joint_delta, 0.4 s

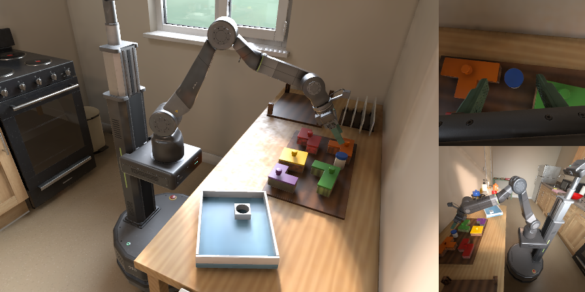R joints -18 39 68 -6 37 10, 747 146 949, 58 13 -81, 21 -98 0, 72. Torso joints 331. Base. Camera 765 -932 1487, -37 77 -52, 89 45 3

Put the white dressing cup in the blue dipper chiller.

R514536516561446401500 B500500500
